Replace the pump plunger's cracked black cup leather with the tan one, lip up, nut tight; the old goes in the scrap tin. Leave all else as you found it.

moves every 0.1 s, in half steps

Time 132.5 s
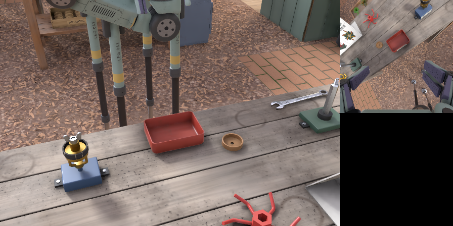C537 R497584478516591462407526525120e416581518

R500500500500500500460
R496502492502500501460
R487508481502502504460
R473516456504506505460e497504500
R456524431508512506460e494504508
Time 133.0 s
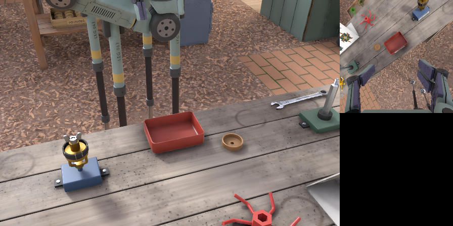C537 R493586472512592464407523528096e416582518

R444530413515522503460
R437532406519530501460e504506484
R439532404517534500460e507512466
R439534404517536500462
R440532405517536500500
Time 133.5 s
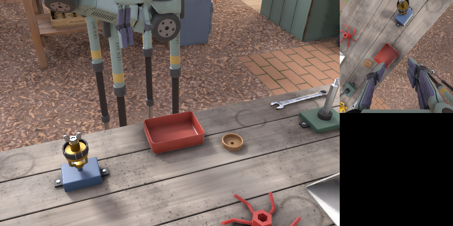C537 R477594448504597477418516555051e417584513

R437532403518538498500
R438530401517538497500
R441528404514538498500
R440528405512538497500
R440528405511538495500
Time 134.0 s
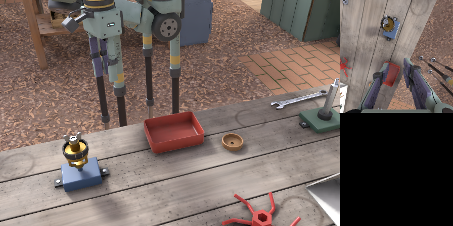C537 R462602424503600492441508580035e424583502

R441526404510538497500
R443524405510538497500
R445520411507534497500
R449518417506528499500
R459512431503520502500
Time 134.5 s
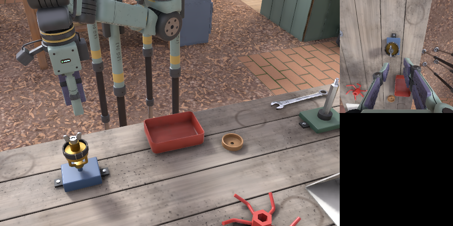C537 R448607401504600500466502594035e437584485

R472508450502512504500
R482504470498506506500
R491502486500502507500
R496500495500502507500
hold
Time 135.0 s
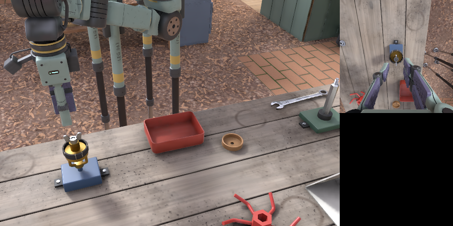C537 R444608396500600500471500596035e446583478

hold
hold
R503514500500498500500
R504532501
R504552501500496500500
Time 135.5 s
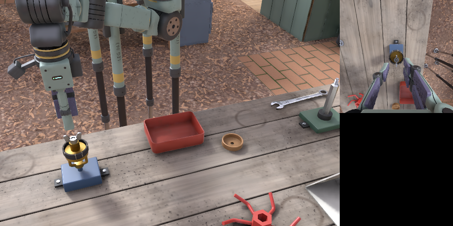C537 R445612396500600500470500595035e444585479

R503560500498494499500
R503558500
R502546501
R500532500
R500518500
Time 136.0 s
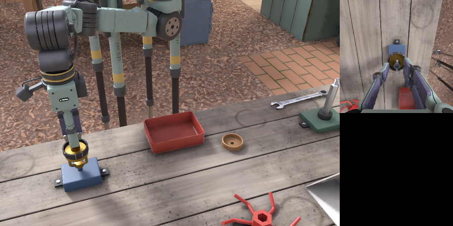C537 R445624396500600500467500594035e437591482

R500510500
hold
hold
hold
R498500499500500500464
hold
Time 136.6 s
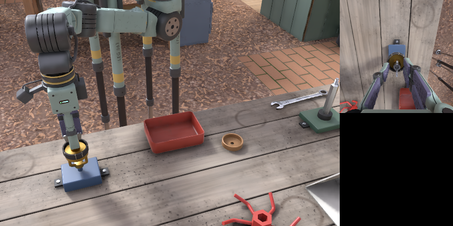C537 R445625396500600500467500595032e436592482

R499500502500498500500
R499500502500496500500
R500500500500490500500
R500500500502482501500
R500500500500466500500
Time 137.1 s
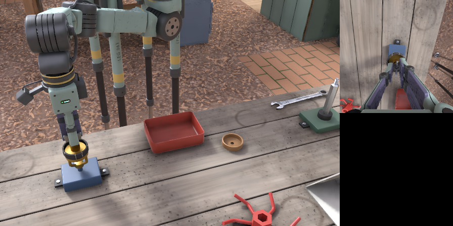C537 R445625396500600500459500591014e436592482

R500500500500448500500
R500500500500420500500
R500498500500398500500
R500498500500386500500
R500498500500384500500
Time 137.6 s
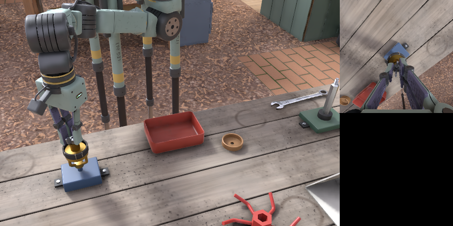C537 R445625396500600500406500534014e436593481

R500498500500384500500
R500498500500380500500
R500498500500380500500
R500498500500384500500
R500498500500382500500e500494503
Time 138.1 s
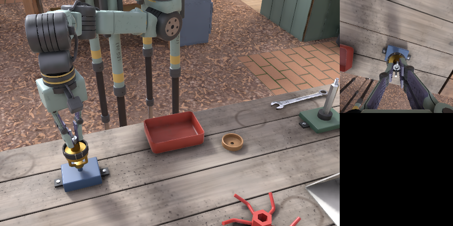C537 R445625396500600500423500436014e436594481

R500498500500384500500
R500498500500384500500
R498498499500382500500
R498498499500382500500
R498498499500382500500
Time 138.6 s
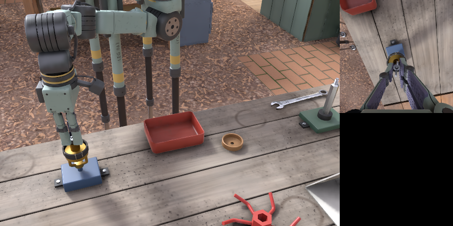C537 R445625396500600500515500401014e436593481

R498498499500384500500
R498498499500384500500
R498498499500386500500
R498498499500384500500
R500498497500396500500
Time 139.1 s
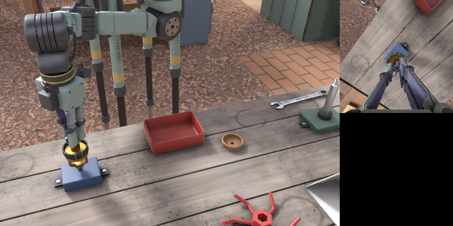C537 R445625396500600500592500460014e436594481

R500498497500414500500
R501498498500438500500
R500498500500460500500
R500498500500480500500
hold
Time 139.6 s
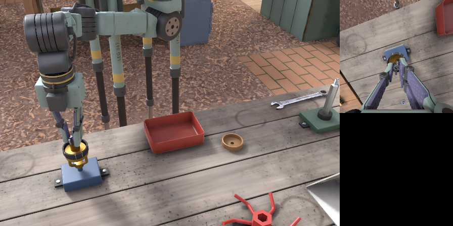C537 R445625396500600500600500500014e436595481

hold
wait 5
R500498500500504500532
R500498500500510500500
R500498500500528500500
R500500500500548500500
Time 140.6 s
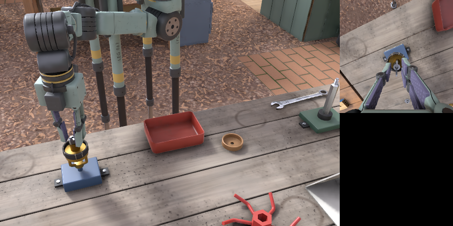C537 R445625396500600500599500487029e436594481

R500502500500576500500
R500500500500598500500
R500500500500610500500
R500500500500614500500
R502502501500614500500
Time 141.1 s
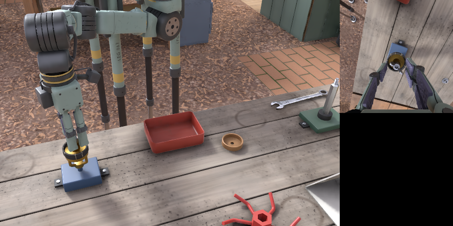C537 R445625396500600500552500415046e436593481

R502500501500612500500
R500500500500612500500
R500500500500614500500
R500500500500612500500
R500500500500614500500
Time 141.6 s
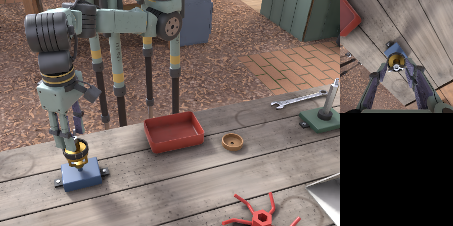C537 R445625396500600500457500410046e436592481

R500498500500616500500
R501500498500614500500
R501500498499614502500
R500500500500612500500
R500500500500612500500
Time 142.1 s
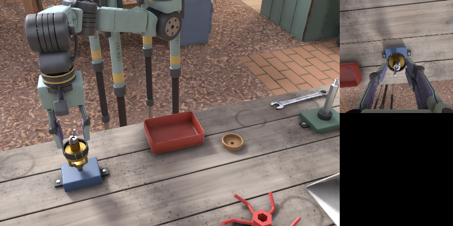C537 R445625396500600500401500488046e437591482

R500500500500614500500
R501500498499612502500
R500500500500614500500e499500502
R498500499500614500500
R498500499500616500500
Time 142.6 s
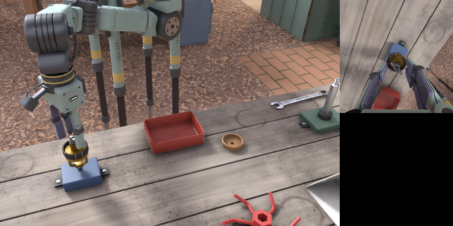C537 R445625396500600500436500577046e437590482

R500500500499614502500
R500500500499614502500
R497500500500614500500
R500498500498612499500
R500500500500614500500
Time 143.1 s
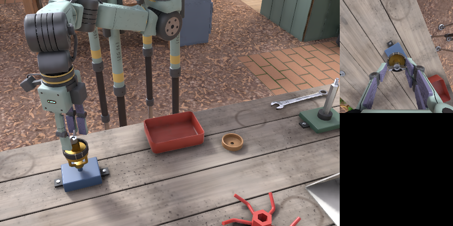C537 R445625396500600500530500595046e437587483

R499500502500610500500
R500500500500602500500
R497500500500590500500
R500500500500564500500
R500500500500542500500
